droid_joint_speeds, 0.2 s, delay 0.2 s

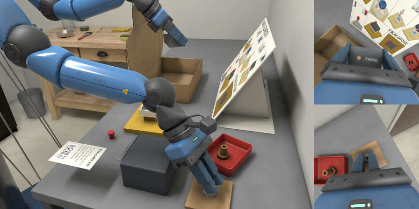R joints 35 28 51 -16 -46 -153, 578 -613 40, 35 -48 -80, -81 -59 0, 16. L joints -36 39 66 -21 -68 -149, 694 -135 238, 67 -7 -74, -10 -100 0, 87. Torso joints 802. Base. Camera 376 -939 447, 23 84 -48, 95 -29 -6

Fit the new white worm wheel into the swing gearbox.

[-0.27, -0.20, 0.69, 0.06, -0.48, -0.10, 1.00, 0.00, 0.01, -0.03, 0.00, 0.01, 0.00, 0.18, 0.000, 0.000, 0.000, 0.00]
